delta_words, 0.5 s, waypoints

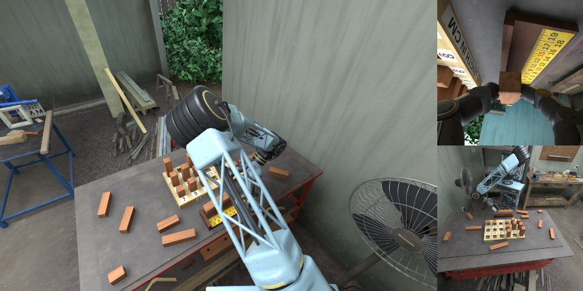R 61 723 526, -61 71 -36, 58 9 -81, 25, tips 0 -26 175, 30 112 167, 0 22 178, -30 112 167. Base. Camera 822, 0 65 76, 100 0 0

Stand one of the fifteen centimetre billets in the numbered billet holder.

R left 79 up 155 away 63 tipaway 35 ccw 41 tipleft 21 close 15t500527489i500486509m500460480r500486509 B500500500
